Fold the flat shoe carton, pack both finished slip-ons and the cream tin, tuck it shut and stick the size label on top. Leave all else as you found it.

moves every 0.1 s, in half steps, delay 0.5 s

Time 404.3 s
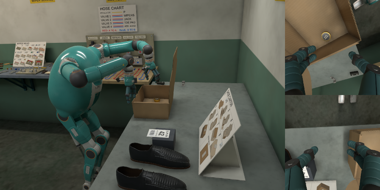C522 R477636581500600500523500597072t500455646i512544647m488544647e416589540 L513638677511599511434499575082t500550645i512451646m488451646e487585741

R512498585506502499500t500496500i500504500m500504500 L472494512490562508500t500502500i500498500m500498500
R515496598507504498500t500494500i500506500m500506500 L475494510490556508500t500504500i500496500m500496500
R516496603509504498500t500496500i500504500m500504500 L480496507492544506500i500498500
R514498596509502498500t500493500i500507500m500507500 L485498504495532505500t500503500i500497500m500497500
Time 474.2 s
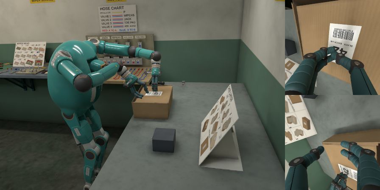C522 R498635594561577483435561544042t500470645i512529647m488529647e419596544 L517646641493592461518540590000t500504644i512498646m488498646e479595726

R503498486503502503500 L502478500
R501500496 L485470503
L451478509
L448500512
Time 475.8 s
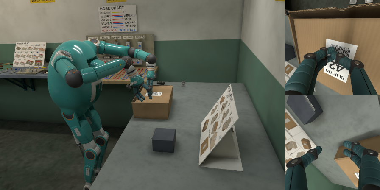C522 R500632569542590492433537565052t500465645i512534647m488534646e411588538 L508651643492591460518541590000t500504643i512498646m488498646e478599733

L502446507500500498500t500495498i500505498m500505498
L507430529501500496500t500500499i500500499m500500499e506456528
L512436559503500495500t500508501i500491500m500491500e500456549
L518458587506500493500t500511502i500487501m500487501e491470570
L520476604506500491500t500509502i500489501m500490501e483478580
L521484608506500491500t500511501i500488501m500488501e476480583
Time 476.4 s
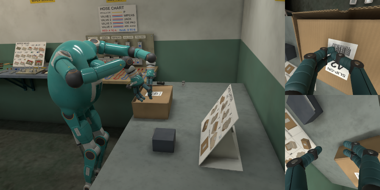C522 R500632569542590492433537565052t500465645i512534647m488534646e411588538 L508647643492591460518540590000t500504644i512498646m488498646e478598733

L521480610506500491500t500507500i500493500m500493500
L521482608506500493500t500510500i500490500m500490500
L523482609506498491500t500505500i500494500m500494500
L521482608506498491500t500509500i500490500m500490500
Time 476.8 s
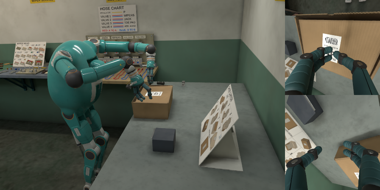C522 R500632569542590492433537565052t500465645i512534647m488534646e411588538 L512635661498593463520536591009t500514645i512488646m488488646e477588748

L520482602506500491500t500506500i500494500m500493500
L519482593506500491500t500509500i500491500m500491500
L515486576i500494500e472478538
L512490552503500497500t500506500i500494500m500494500
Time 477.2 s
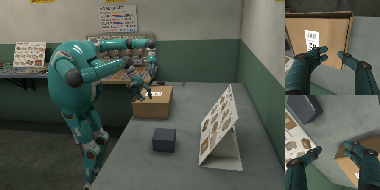C522 R500632569542590492433537565052t500465645i512534647m488534646e411588538 L516631682503594467522532592026t500522646i512479646m488480646e472585761

L507494531503500497500
hold
hold
L500502498
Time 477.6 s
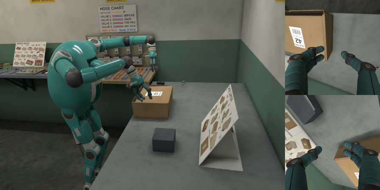C522 R500632569542590492433537565052t500465645i512534647m488534646e411588538 L521627704510595470523527594044t500531646i512470647m488470647e464581774

hold
R500500500
hold
hold
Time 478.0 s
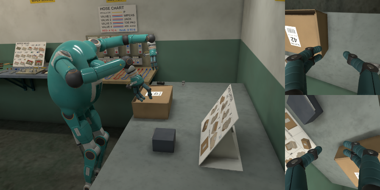C522 R500632569542590492433537565052t500465645i512534647m488534646e411588538 L522626709511595471523525594052t500535646i512466646m488466647e461578778

hold
hold
hold
hold
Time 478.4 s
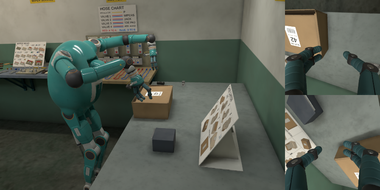C522 R500632569542590492433537565052t500465645i512534647m488534646e411588538 L522626709511595472523525594052t500535646i512466646m488466647e461579778

hold
hold
hold
hold
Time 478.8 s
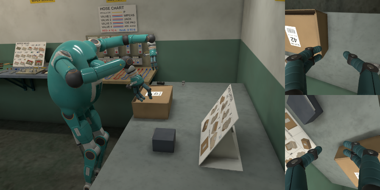C522 R500632569542590492433537565052t500465645i512534647m488534646e411588538 L522626709511595472523525594052t500535646i512466646m488466647e461579778

done
